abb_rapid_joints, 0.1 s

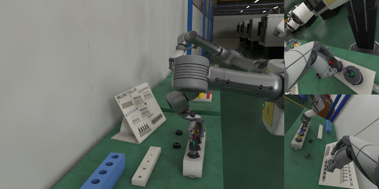R joints 56 82 -24 101 117 -85 -29, 586 -388 355, 0 0 -100, 40 92 0, 8, tips 17 34 123, 18 68 124, 7 47 80, -11 43 71. L joints 95 55 -97 128 122 -40 -56, 428 58 128, 1 0 -100, 58 81 1, 34, tips 15 -26 134, 26 -76 135, 7 -75 135, -11 -44 65. Torso joints 762. Base. Camera 341 1155 627, 29 -92 -25, -96 -29 -2
T_ROB_R: MoveAbsJ [55.7,81.7,-24.3,100.6,116.7,-84.6,-29.0], vmax, fine, tool0;
T_ROB_R: g_MoveTo 7.8;
T_ROB_R: Set_thumb [16.8,33.5,122.6];
T_ROB_R: Set_index [18.1,68.3,124.0];
T_ROB_R: Set_middle [7.2,46.8,80.0];
T_ROB_R: Set_ring [-10.5,43.2,71.0];
T_ROB_L: MoveAbsJ [94.7,55.1,-97.4,128.3,122.2,-40.3,-55.6], vmax, fine, tool0;
T_ROB_L: g_MoveTo 33.7;
T_ROB_L: Set_thumb [14.5,-25.7,133.8];
T_ROB_L: Set_index [25.8,-76.0,134.9];
T_ROB_L: Set_middle [6.7,-75.3,134.6];
T_ROB_L: Set_ring [-10.9,-43.7,64.9];
Set_torso [761.7];
Set_base [0.0,0.0,0.0];

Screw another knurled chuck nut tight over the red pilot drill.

T_ROB_R: g_MoveTo 7.9;
T_ROB_R: Set_thumb [17.3,33.4,122.6];
T_ROB_R: Set_index [17.6,68.5,123.9];
T_ROB_R: Set_middle [7.1,46.9,79.9];
T_ROB_R: Set_ring [-10.5,43.3,70.8];
T_ROB_L: MoveAbsJ [91.4,49.0,-90.2,120.4,129.4,-59.8,-78.4], vmax, fine, tool0;
T_ROB_L: g_MoveTo 18.9;
T_ROB_L: Set_thumb [15.5,-40.7,130.9];
T_ROB_L: Set_index [24.8,-70.0,133.9];
T_ROB_L: Set_middle [6.7,-70.3,133.6];
T_ROB_L: Set_ring [-10.9,-44.5,62.8];
Set_base [0.0,-0.1,0.0];
